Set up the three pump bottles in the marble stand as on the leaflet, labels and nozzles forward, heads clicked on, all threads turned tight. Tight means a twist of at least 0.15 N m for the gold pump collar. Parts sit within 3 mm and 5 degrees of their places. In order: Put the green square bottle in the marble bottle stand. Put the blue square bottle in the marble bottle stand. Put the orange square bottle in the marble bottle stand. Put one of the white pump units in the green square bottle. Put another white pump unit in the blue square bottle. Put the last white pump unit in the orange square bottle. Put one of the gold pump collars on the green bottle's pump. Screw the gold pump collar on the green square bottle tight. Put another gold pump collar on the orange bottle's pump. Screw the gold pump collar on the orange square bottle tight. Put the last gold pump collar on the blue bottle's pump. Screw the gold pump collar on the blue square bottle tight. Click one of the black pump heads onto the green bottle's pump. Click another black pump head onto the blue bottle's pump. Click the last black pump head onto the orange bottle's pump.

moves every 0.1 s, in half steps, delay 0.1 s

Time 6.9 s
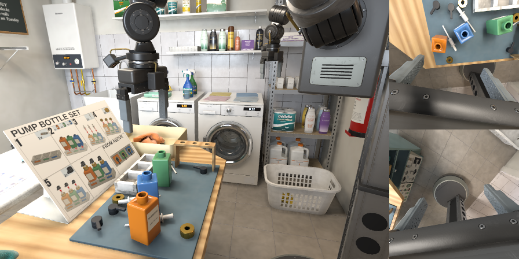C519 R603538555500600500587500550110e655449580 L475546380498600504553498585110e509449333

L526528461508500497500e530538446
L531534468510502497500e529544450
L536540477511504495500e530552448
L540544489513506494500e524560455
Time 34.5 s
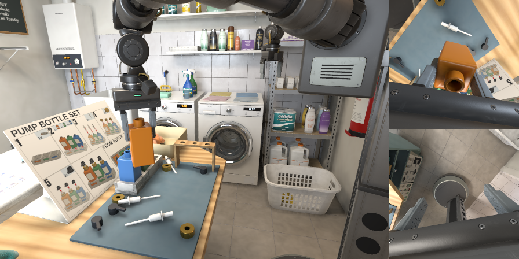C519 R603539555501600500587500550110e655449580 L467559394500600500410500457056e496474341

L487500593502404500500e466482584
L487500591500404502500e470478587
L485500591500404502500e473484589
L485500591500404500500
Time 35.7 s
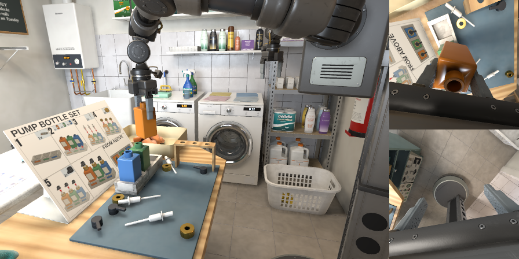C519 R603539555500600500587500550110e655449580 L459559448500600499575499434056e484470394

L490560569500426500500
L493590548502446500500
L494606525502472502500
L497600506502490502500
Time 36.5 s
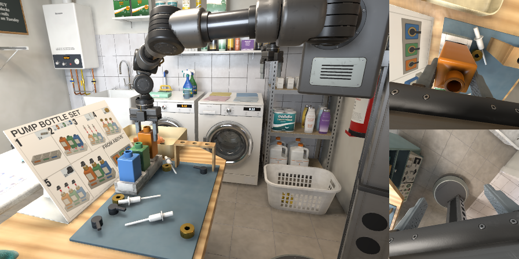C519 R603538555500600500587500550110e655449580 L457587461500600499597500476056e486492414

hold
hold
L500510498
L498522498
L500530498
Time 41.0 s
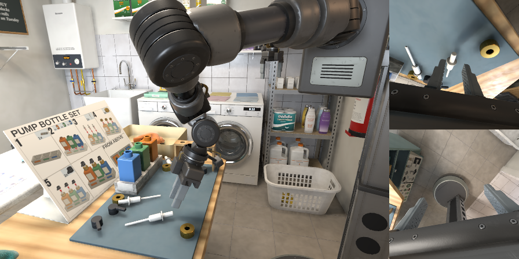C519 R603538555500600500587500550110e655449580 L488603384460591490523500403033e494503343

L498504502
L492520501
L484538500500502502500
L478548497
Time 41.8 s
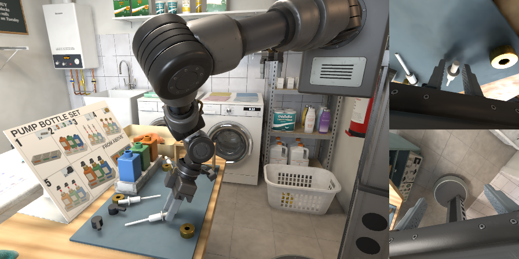C519 R603538555500600500587500550110e655449580 L483613384459591491522500402033e495507343

L502498500500500500468
hold
hold
hold
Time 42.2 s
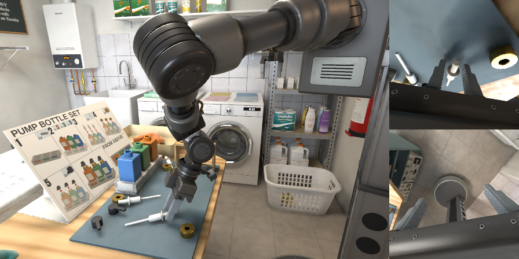C519 R603538555500600500587500550110e655449580 L483613384459591491522500402025e495507343

hold
hold
hold
hold
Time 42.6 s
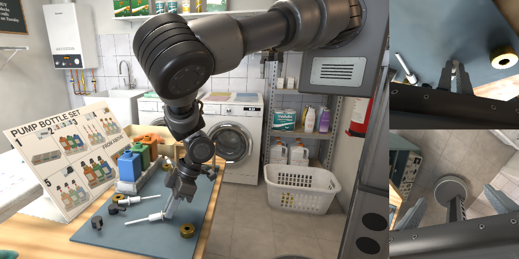C519 R603538555500600500587500550110e655449580 L483613384459591491522500402010e495507343

L500478500
L500452500
L500420500
L500402498e498448488
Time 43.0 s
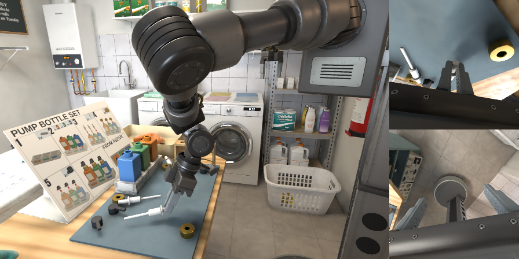C519 R603538555501600500587500550110e655449580 L483607384459591491522500402010e495505342

L500390500e497442494
L500388500e497444494
L498388500e497438495
Re500500500 L498388500e498424500
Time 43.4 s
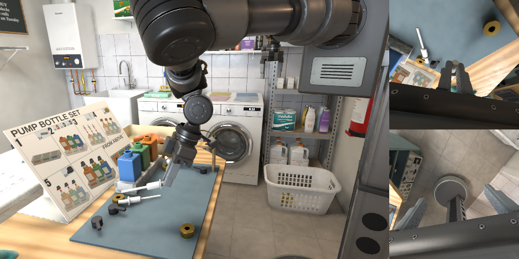C519 R603538555500600500587500550110e655449580 L483585384459591492522501402010e496495339

L498390500e502416500
L497392504499498496500e506408503
L490398515502492486500e512412502
L483404532506486475500e512422504
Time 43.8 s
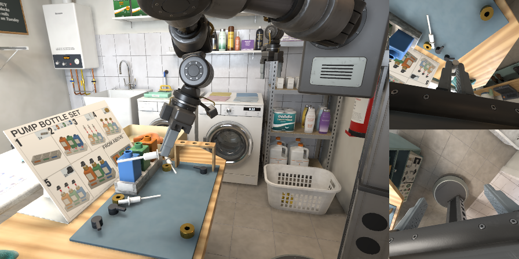C519 R603538555501600500587500550110e654449580 L483564384461592491522501403010e496479338

L472432553512480459500e504442517
L463458574517476448500e487464537
L458480585522472443500e475482551
L457492589526472443500e469496560
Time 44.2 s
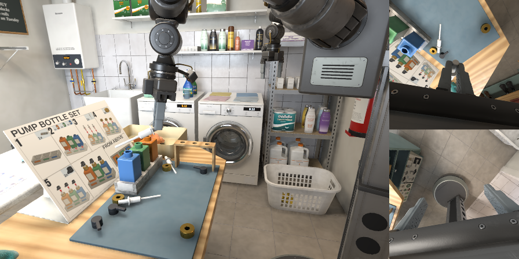C519 R603538555500600500587500550110e655449580 L478552395489599496537500407011e497467341

L457498589530472444500e469504562
L458496587534470446500
L455494589536470448500
L455494589537470451500
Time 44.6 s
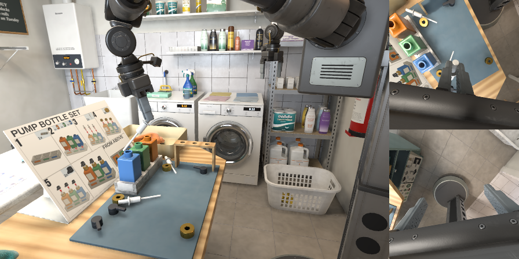C519 R603538555500600500587500550110e655449580 L469551413527595517554500416011e491467354

L453494588539472453500
L451492588543470453500
L451490588545470456500
L452492582544472460500
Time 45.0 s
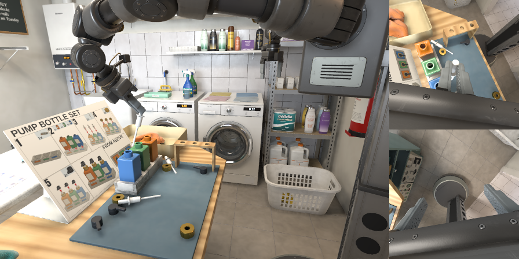C519 R603539555500600500587500550110e655449580 L460549431549573547570500428011e485476370

L460502567537476469500
L471514548527482478500
L484514526516490488500
hold
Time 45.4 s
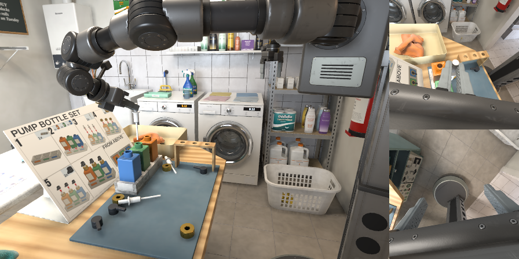C519 R603539555500600500587500550110e655449580 L453550443553550569579500439011e482489382

hold
hold
hold
L502522498500500498500
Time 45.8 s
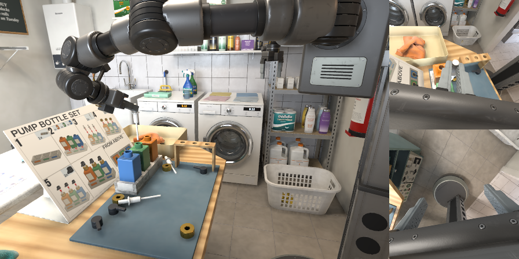C519 R603538555500600500587500550110e655449580 L453550443553549570580500440011e482491383

L502546498503500494500
L502570498
L498576498
L500576500
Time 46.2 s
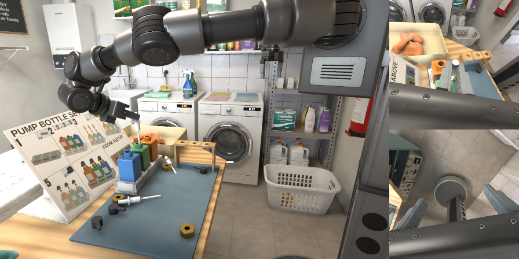C519 R603538555500600500587500550110e655449580 L453560443554546570579499439011e483497386

L500568500
L502556500
L500548498
L500540500
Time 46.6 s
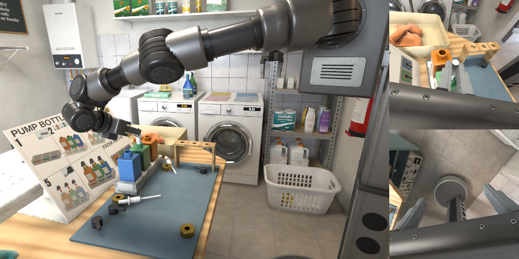C519 R603538555500600500587500550110e655449580 L453573443554546570580499439011e484508391

L500536500
L500522500
L500510500
hold
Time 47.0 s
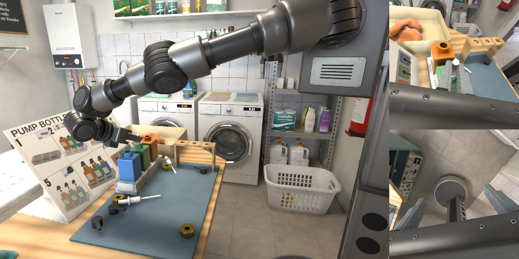C519 R603538555500600500587500550110e655449580 L453578443554546570580499440011e486514394

hold
hold
L502502500500500500514
hold
hold
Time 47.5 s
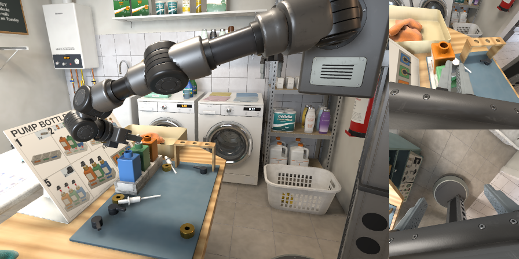C519 R603538555500600500587500550110e655449580 L453578443554546571580499440011e486514394

hold
L493494491
L481482475
L479468475494496501493
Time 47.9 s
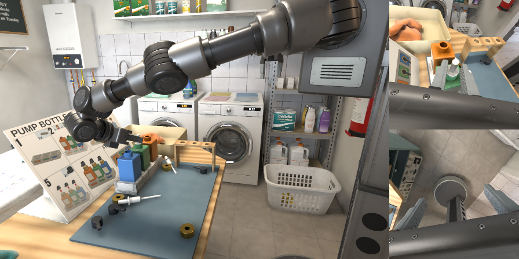C519 R603538555500600500587500550110e655449580 L452578443554546570580499440025e486514394

L487452492485488504500e482430471
L502452514475482509500e481414463
L518472527465480507500e487438450
L528490532457480506500e497470437
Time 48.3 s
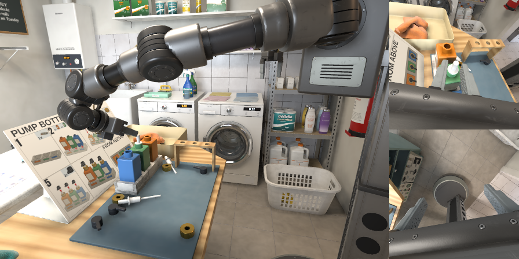C519 R603538554501600500587500550110e654449580 L449571441547554570584497446024e484504389

L529500538451478507500e501484436
L530502545444472508500
L533504555440466510500
L536504560438462511500e491476547
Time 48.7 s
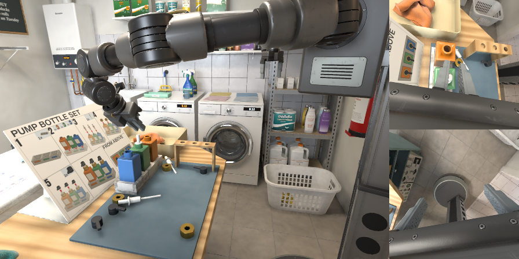C519 R603538554501600500587500550110e655449580 L455570448534576555592486463018e483500378

L539506564438462513500e495454582
L541506564441458516500e495442606
L540504560443456520500e504436632
L537504554446456525500e520438648
